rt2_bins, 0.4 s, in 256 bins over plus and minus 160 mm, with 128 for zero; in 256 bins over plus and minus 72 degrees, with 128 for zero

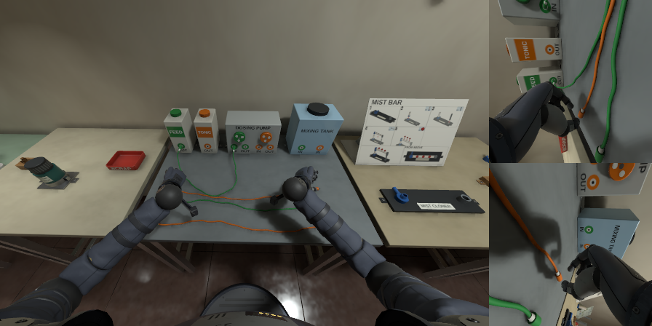R 521 -281 36, 5 -76 -65, 100 6 0, 11, tips 15 29 124, 15 66 125, 6 44 74, -10 40 66, -21 39 59. L 528 309 35, 27 71 -66, -94 35 0, 11, tips 15 -28 124, 15 -65 125, 7 -43 74, -10 -40 66, -22 -39 60. Base. Head 0 47. Camera 130 0 588, 68 0 -73, 0 -100 0

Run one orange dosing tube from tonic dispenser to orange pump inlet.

0 128 128 110 128 128 128 226 128 128 128 128 128 128 128 128 128 128 128 128 128 128 128 128 128 111 128 128 128 225 128 128 128 128 128 128 128 128 128 128 128 128 128 128 128 128 128 128 128 128
